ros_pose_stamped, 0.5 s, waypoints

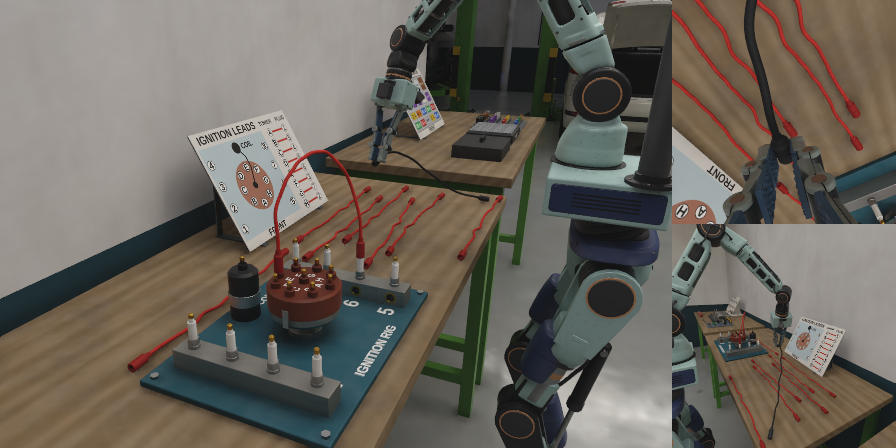R 502 21 1022, 11 35 -93, -96 27 -1, 15. Base. Camera 53 1239 1328, 39 -85 -36, -91 -42 0
pose: {position: {x: 0.5023, y: 0.0214, z: 1.0216}, orientation: {x: -0.593, y: 0.783, z: 0.107, w: 0.152}}
gripper: {position: 0.0146}
base: {forward: 0.0000, left: 0.0000, turn_left: 0.000}

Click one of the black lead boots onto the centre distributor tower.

pose: {position: {x: 0.4114, y: 0.1775, z: 1.0293}, orientation: {x: -0.771, y: 0.633, z: 0.052, w: 0.047}}
gripper: {position: 0.0000}
base: {forward: -0.0002, left: 0.0000, turn_left: 0.000}
